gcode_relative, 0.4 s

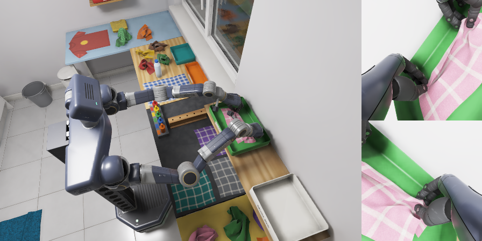R 769 -149 360, 10 4 -99, 99 12 11, 0, tips 18 43 121, 25 57 125, 5 54 124, -10 41 57, -22 41 51. L 760 25 366, 26 0 -97, -88 41 -23, 0, tips 13 -44 124, 20 -57 126, 6 -58 124, -10 -43 56, -22 -42 51. Base. Camera 294 -591 1338, 12 55 -82, 95 -30 -6

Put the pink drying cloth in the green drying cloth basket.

T1 G91 G1 X-0.1 Y-0.1 Z4.6
T1 M100 (thumb) -0.3 0.9 -0.5
T1 M100 (index) -0.4 -1.0 -0.5
T1 M100 (middle) -0.1 -1.1 -0.8
T1 M100 (ring) 0.4 1.7 -0.8
T1 M100 (little) -0.3 0.9 -1.0
